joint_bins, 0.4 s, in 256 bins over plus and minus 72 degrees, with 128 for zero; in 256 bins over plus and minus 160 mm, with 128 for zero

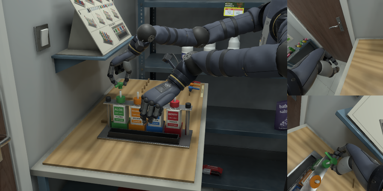R joints 71 -12 -62 52 28 -76 48, 668 127 222, 0 0 -100, 99 13 0, 19, tips 15 30 124, 23 64 125, 6 65 125, -10 43 56, -22 42 51. L joints 78 81 -94 124 31 -71 106, 499 410 203, 24 -5 -97, -69 -71 -14, 0, tips 15 -37 124, 17 -57 126, 6 -44 74, -10 -40 66, -21 -39 60. Torso joints 780. Base. Camera 329 1263 610, 20 -91 -35, -98 -21 -1

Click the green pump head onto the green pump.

131 126 123 123 131 129 126 12 128 128 128 128 128 128 128 128 128 128 128 128 128 128 128 128 128 128 128 128 128 128 0 128 128 128 128 128 128 128 128 128 128 128 128 128 128 128 129 128 128 128
